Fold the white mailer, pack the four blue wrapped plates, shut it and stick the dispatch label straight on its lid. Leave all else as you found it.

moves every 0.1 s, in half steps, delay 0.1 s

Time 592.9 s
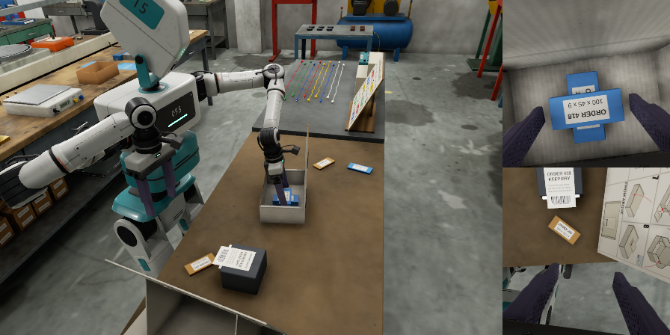C533 R435653439499600500453500412076e371610407 L524720530521598498490500401119e517624600

L500412506500500500477
L499404520500498500500
L499420538498494501500
L502446551494480502500
L501470557491470505500
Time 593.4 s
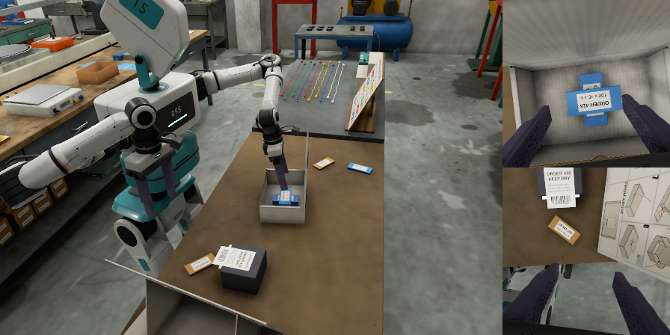C533 R435653439499600500453500412076e371610407 L524699536521598497494498400096e513615613

L501488568490466506500e468500580
L500500577488464505500
L501506581488464505500
L502508585490466503500
L502508585491466505500
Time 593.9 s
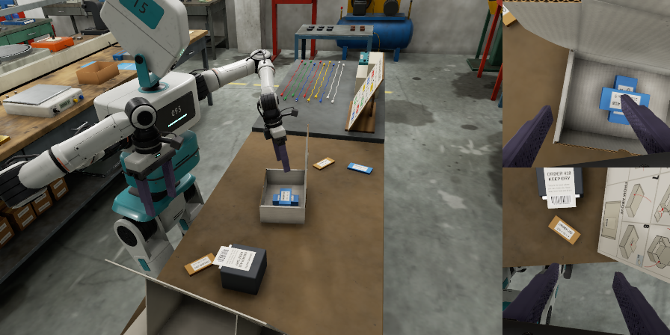C533 R435653439499600500453500412076e371610407 L524697557518598492527487405096e500619638

L502508585490464506500
L502508585488464505500
L501506584490466503500
L502506582490466503500
L504508584490464503500
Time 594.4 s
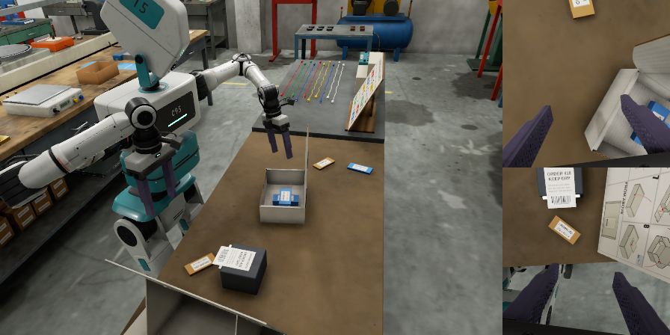C533 R435653439499600500453500412076e371610407 L524699580518598487558479421096e476628658

L504508584491464505500
L504508584490466506500e417526529
L505506583488466505500e422528520
L508506577490464503500e432524513
L515508564490464503500e457516505
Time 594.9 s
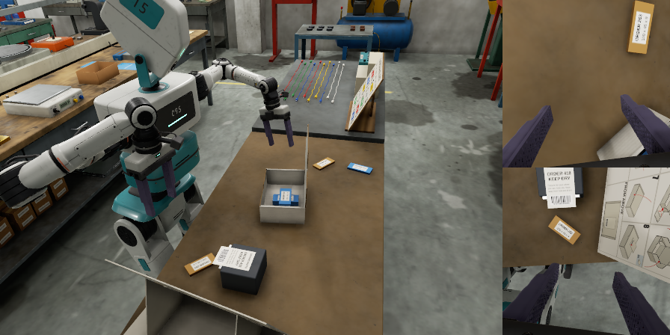C533 R435653439500600500453500412076e371610407 L525701604519596482582474448096e453635665

L526508549490466503500e479508503
L536508532490466506500e503502500
L546506516488464505500e523498496
L560506499490464503500e542492493
L568506484490466503500e560484488
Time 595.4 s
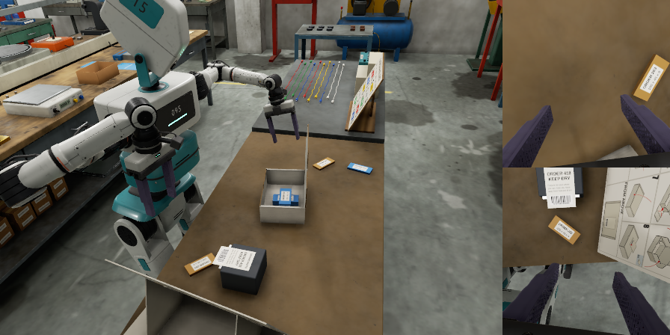C533 R435653439499600500453500412076e371610407 L534703614521595478595474482096e456636664

L574506473490466503500e569480483
L576508466490464503500
L579506463489464502500
L581506465489466502500
L581506465489466502500
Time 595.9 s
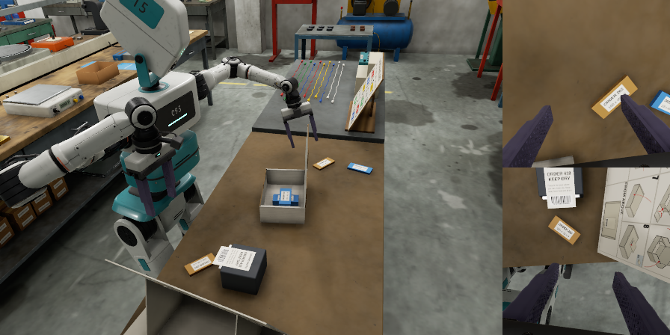C533 R435653439500600500453500412076e371610407 L556705606525594476596479517096e476628658

L579506463489464502500
L578506465489464502500
L581506465487466503500e564478445
L581506465487466503500
L582504466490464503500
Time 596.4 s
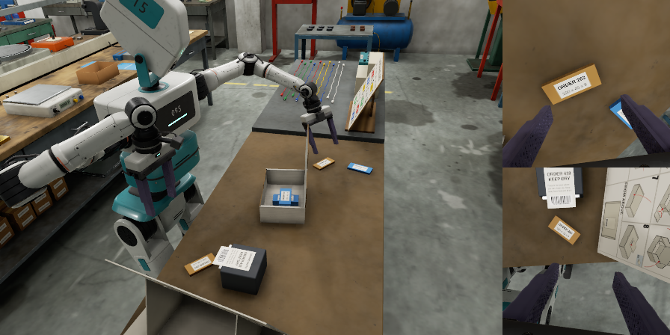C533 R435653439500600500453500412076e371610407 L578707596530592474585486551096e495622643

L581506465490464503500
L581506465489466502500
L579508466489466502500
L578508468489466502500
L563506472493472501500
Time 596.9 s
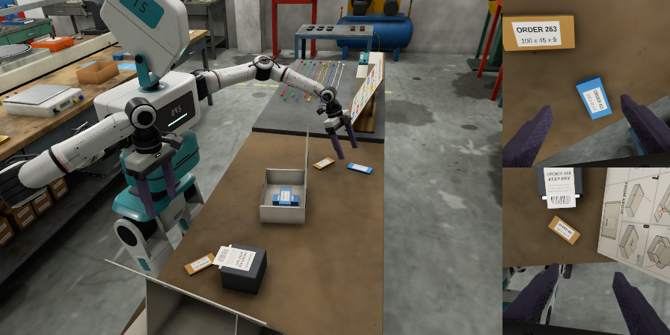C533 R435653439499600500453500412076e371610407 L601709587535590475564497577096e510625622

L544504481496480501500
L523502490497490500500
hold
hold
L501500502
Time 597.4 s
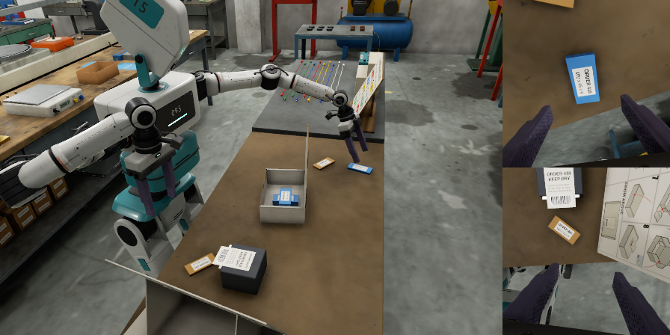C533 R435653439499600500453500412076e371610407 L609709583537590476553500585096e513628614

hold
hold
L499522498500498500480
L499544498
L499554498
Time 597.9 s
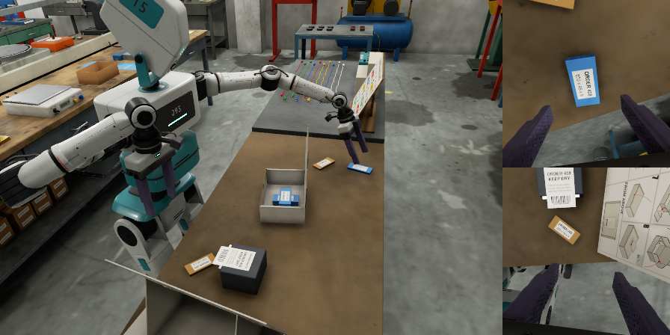C533 R435653439499600500453500412076e371610407 L609714583537590477553500585096e514631613

L500550500
L500538500
L500528500
L500520500
L500514500
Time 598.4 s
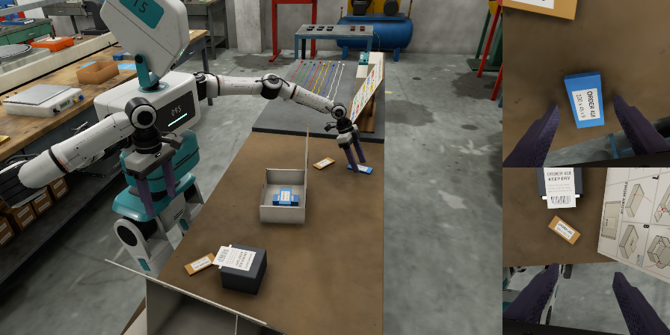C533 R435653439499600500453500412076e371610407 L609724583537590477553500585076e514637609

hold
hold
L500500500500500500460
L500500500500500500460
L500500500500500500460
L500500500500500500460
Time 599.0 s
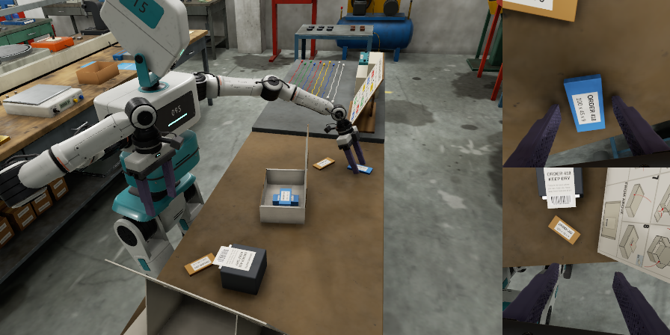C533 R435653439499600500453500412076e371610407 L609725583537590477553500585051e514638609

L500500500500500500477
hold
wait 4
L490458503
L475420511e485420568
Re500500500 L448418526500494503500e472418584
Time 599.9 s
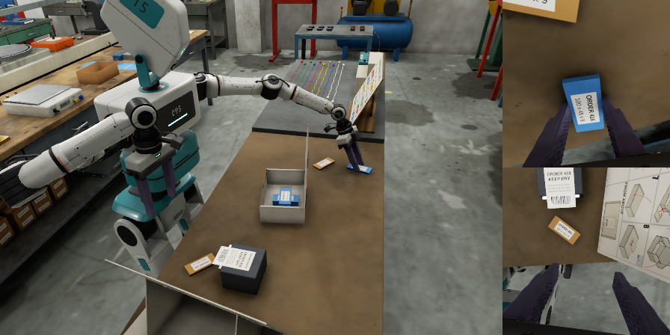C533 R435653439499600500453500412076e371609407 L608719583537590477553500585044e513629616

L421444534502490509500e459448593
L408466537502490509500
L407472536501492507500e441488591
L402478534502492509500e436500582
L403476531504490507500
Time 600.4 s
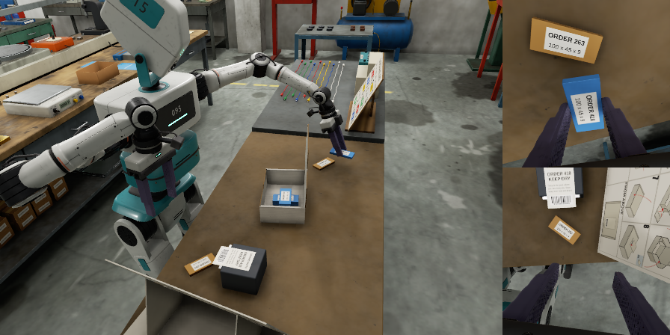C533 R435653439499600500453500412076e371610407 L584707593534592482546501589044e497622641

L402480527504490507500
L400482522502490509500
L399484521502492509500
L398484516504492507500
L397484507504490507500
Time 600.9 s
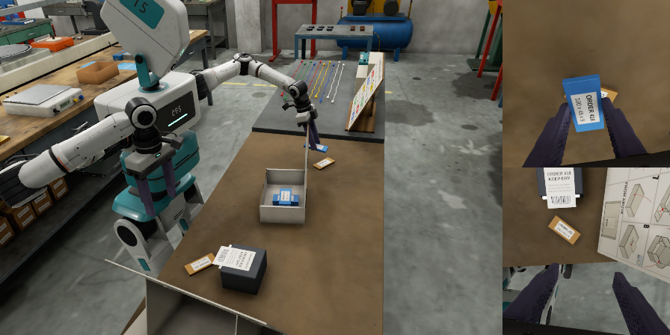C533 R435653439499600500453500412076e371610407 L557703599529595488538501593044e479627656

L400486494502488509500
L407486472502486506500
L420486450502486499500
L443488428499486493500
L464490409497486487500
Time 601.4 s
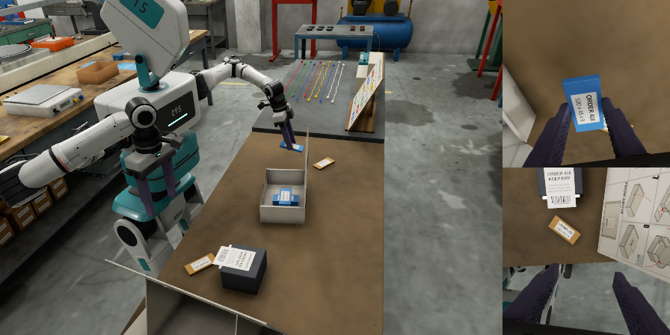C533 R435653439499600500453500412076e371610407 L532700591528596493526499597044e475629658

L480494401495486485500
L488494397494486487500e595458426
L489496398495488488500e599456410
L490496400497488487500e594460395
L488500400e583470381
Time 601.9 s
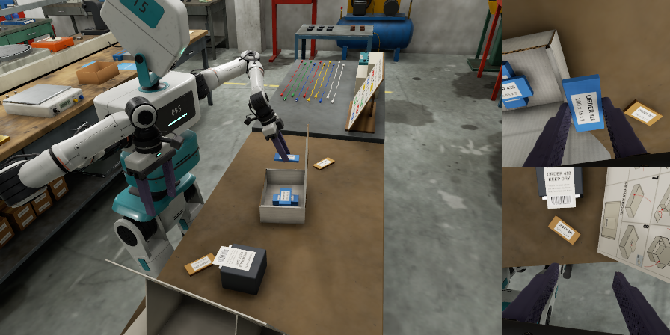C533 R435653439499600500453500412076e371610407 L527699563541591495513499599044e501618636

L488500397497498497500e567478382
L486502398e551486385
L485502402e537494386
L487500421e522498409
L491500444e512498440
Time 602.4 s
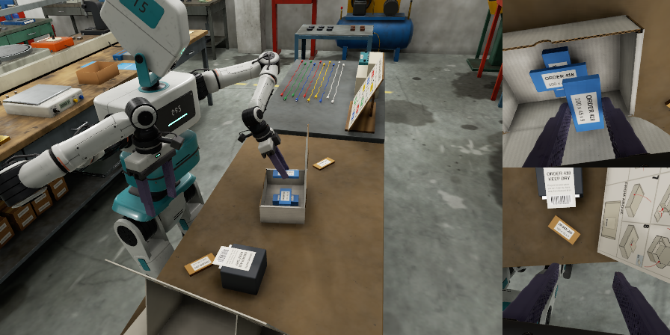C533 R435653439499600500453500412076e371610407 L524700536543590496510500599044e515615605

L494500471
L498498491
hold
hold
hold
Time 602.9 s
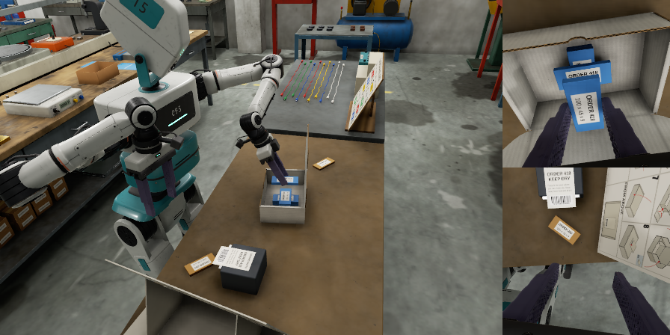C533 R435653439499600500453500412076e371610407 L523700530543590495511500599044e516615601

hold
hold
L501496502
hold
L500498500
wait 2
L499524498
L499548498
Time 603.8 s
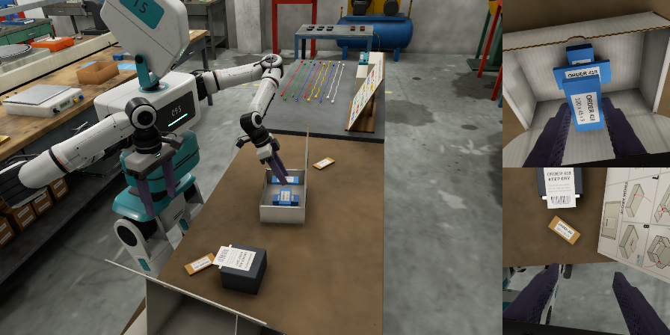C533 R435653439499600500453500412076e371610407 L524700530544590495511500599044e516616601

L498558501
L497554500
L497542500
L500528500
L499514498500502500500e500504494
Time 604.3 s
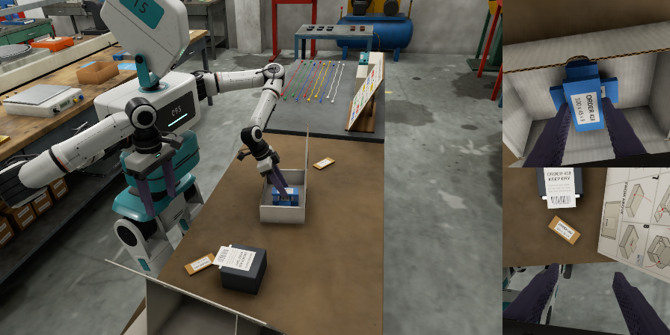C533 R435653439499600500453500412076e371610407 L523715530543590495511500599044e517624598

L499508498500502500520e500498494
L500502500
hold
hold
hold
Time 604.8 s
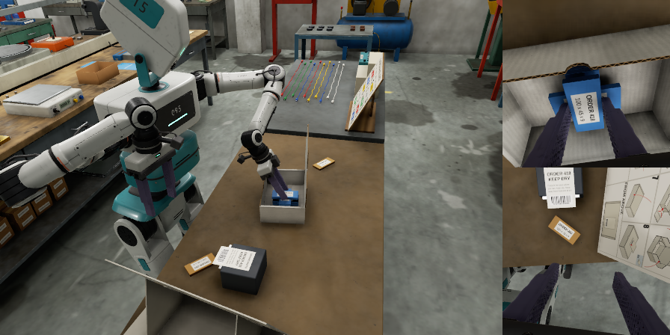C533 R435653439499600500453500412076e371610407 L524716530544590495512500599057e517624598

hold
hold
hold
R515502503500512500472 L500456500
R531504505500522500500 L500414500500500500484
R536504506498526501500 L502414499501506502500
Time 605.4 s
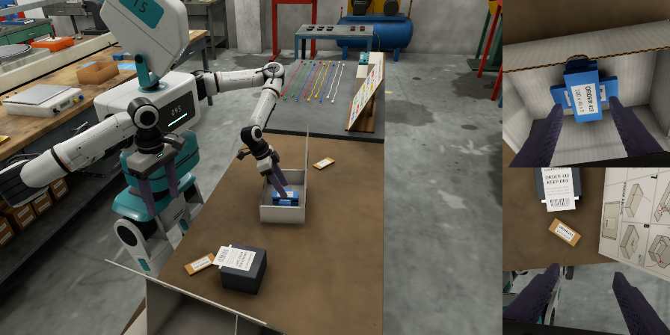C533 R437653440499600500448500415076e373609407 L523709530544590494512500599064e517622599

R536506506498526501500 L502434496505514503500e493456517
R536506506500526500500 L502454493507524505500e492464515
R536506506500526500500 L502470493507532505500
R536504506500526500500 L500478494508534506500
R536504506500526500500 L500478494510534505500
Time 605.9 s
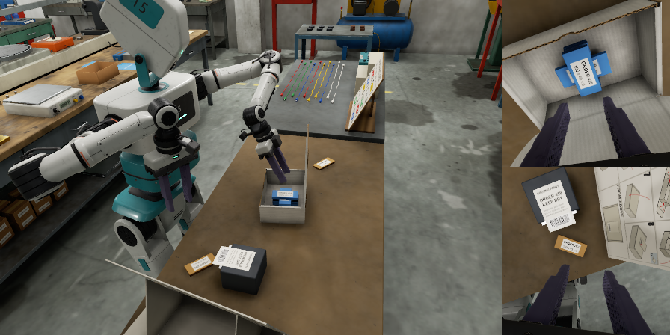C533 R448655442498600500426498432048e385605408 L524694528538592490535496593048e514611606

R535506504500526500500 L500478494510534505500
R535506504500526500500e529484506 L499478496508536506500
R536504506499526498500 L500478494507536505500
R535504507499524498500 L502478496508534506500
R535506507500524500500 L500478494508536506500
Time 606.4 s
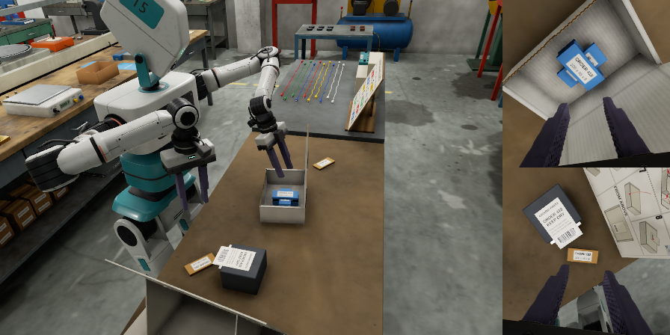C533 R458656443497600500412498453048e394601409 L524688527529595486565492576048e513608610

R536506506500526500500 L502476493508536506500
R536504506500526500500 L500478494510534505500
R535504504500526500500 L499478496510534505500e497486497
R535506504500526500500 L500478494507536505500e496484498
R535506507498526501500 L502478496507536505500e499492498
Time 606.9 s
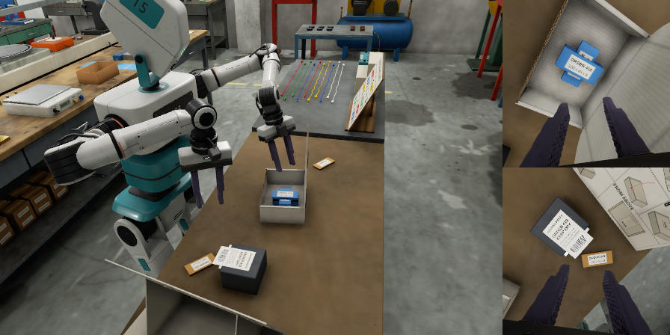C533 R468658445496600501403497477048e403599412 L524682525519597485587491549048e512605610

R535504507498526501500 L500478497510536505500
R536504506500524500500 L500478497510536505500
R536504506499524498500 L502478496508534506500
R536504506499526498500 L502478496508534506500
R536506506500526500500 L500478497510536505500
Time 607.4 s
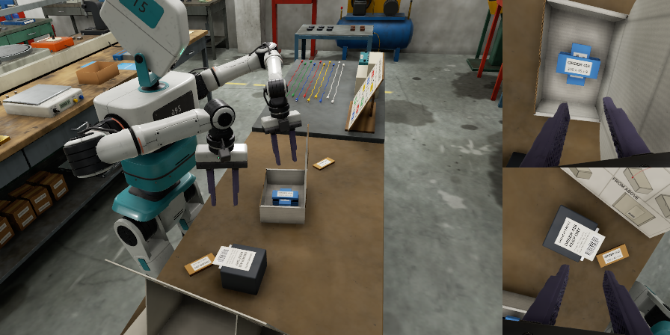C533 R478659447496600501400496502048e412598416 L524675525509599488599493516048e512604607

R536506506500526500500 L500478497510536505500
R536506506500526500500 L500478497508534506500
R535504507500526500500 L500478497508534506500
R535504507498526501500 L502476496510536505500
R535506504497526500500e528492521 L503476497508536503500
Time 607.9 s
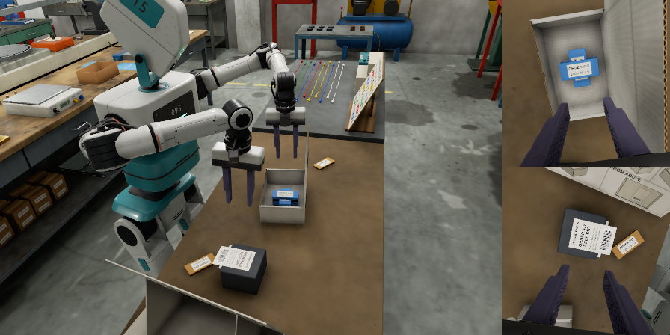C533 R488660449495600502404494527048e421597421 L525669524500600495598499481048e513603601

R536506506499524498500e525494520 L500478497507534505500
R535504507500524500500e528498521 L502478499508534506500
R527504503500520500500 L502482499507528505500
R520502501500514500500 L502488499505520503500
R510502502499508498500 L500494500
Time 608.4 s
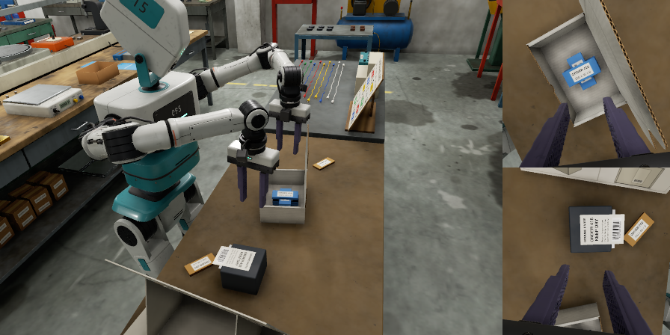C533 R496662450495600503411494546048e428597426 L525663523495600502589505454048e514601596

L500498500
hold
R502498499
hold
B500500501
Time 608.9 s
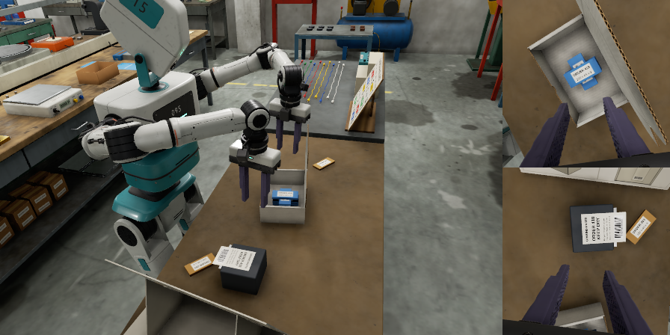C533 R497662450495600502412495547048e428597426 L525663523495600502588505454048e514601595

B500500509
B500500524
R500500503 L501500502 B500500540
R501500504 L501500504 B500500553
R503500503 B500500562
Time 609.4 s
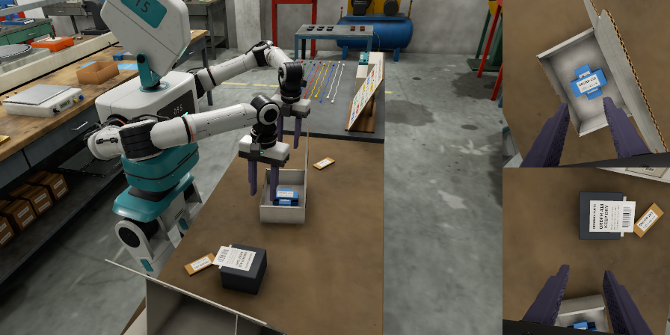C533 R506662462495600502407495537048e441597430 L526663538495600502593505464048e507601608

B500500565
B500500564
L500500500 B500500558
B500500547
B500500533
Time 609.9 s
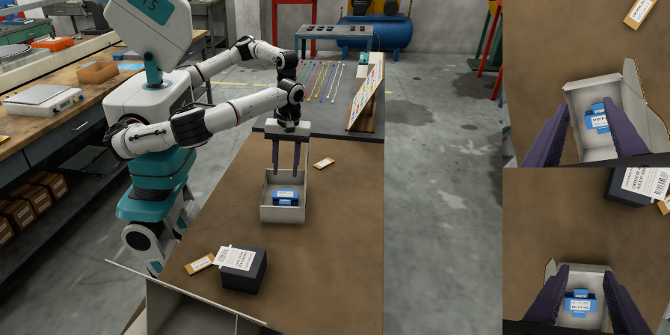C533 R522662488495600500401495514048e466597442 L524663567495600500599505486048e489601631

L500500497 B500500517
R500500497
R499500496 L500500497
hold
L500500500
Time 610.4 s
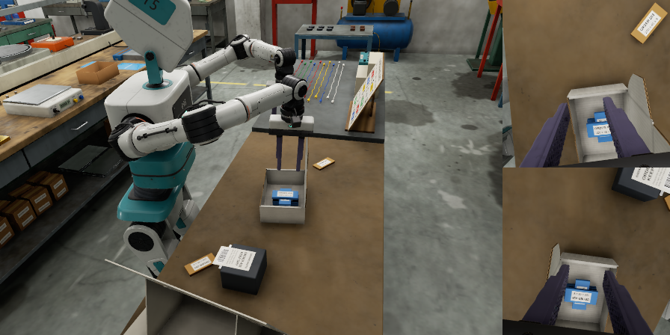C533 R523662491495600500401495511048e469597444 L523663570495600500599505489048e486601633

L500500500
hold
hold
R527502498 L540500494
R554506493 L583500489
R564510492 L597504487
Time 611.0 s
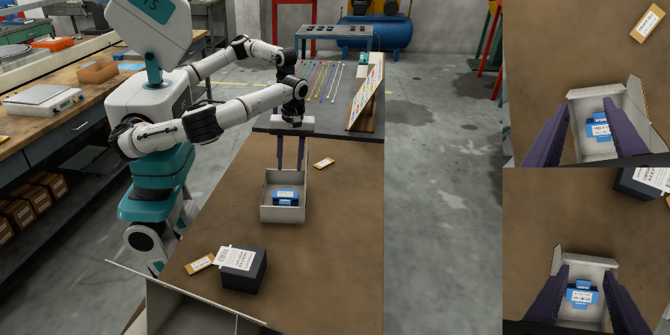C533 R527662491495600500401495511048e471598447 L529663569495600500599505489048e489602627

R562510492 L593502489
R549504495 L574500491
R534502497 L554500493
R519502497 L530500495
hold
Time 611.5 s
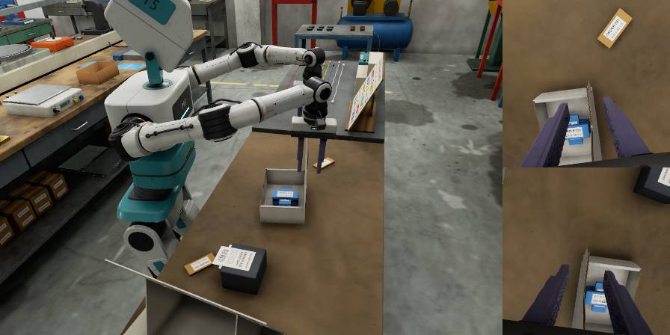C533 R541664490494600500401494511048e477602457 L549663566494600500599506489048e494605612

hold
hold
hold
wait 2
R500498500
L502500499
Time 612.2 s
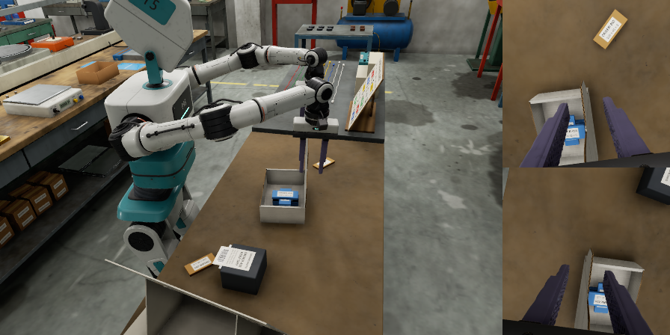C533 R541663489495600500401495511048e477602457 L550664566495600500599505489048e494605612

hold
hold
hold
R490536501500500497500 L489536499500500497500
R482574500499500496482 L480574499500500494482
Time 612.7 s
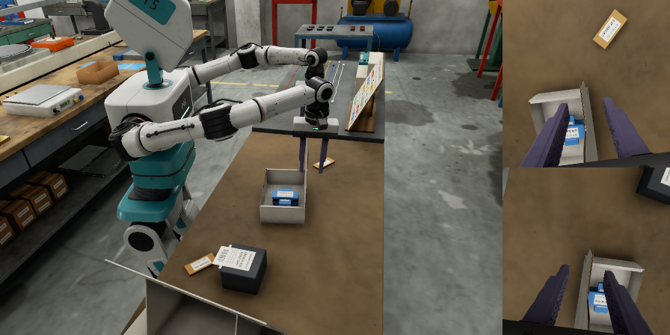C533 R540666490496600500401496511048e476603455 L549667566496600500599504489048e494606614

R486586499500500497500 L486586502
R494576500502500499460 L496574501500500500460
R499544498501500502460 L498544501498500501460
R500514500500500500462 L499514498500500500460
hold
